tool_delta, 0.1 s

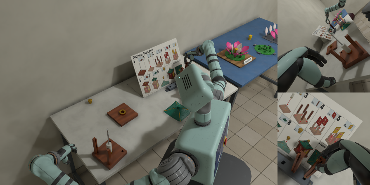R 365 1006 1482, -20 97 -16, -63 0 77, 12, tips 13 28 105, 19 52 105, 4 52 104. L -292 988 678, 14 94 31, -38 34 -86, 40, tips 13 -13 104, 18 -65 105, 4 -66 105. Base. Camera 1167, 1 66 75, 100 -2 0

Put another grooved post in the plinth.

R506500479500500500488t500508498i500496499m500496499 L500500500500500500499t500500500i500500499m500500500 B500500500
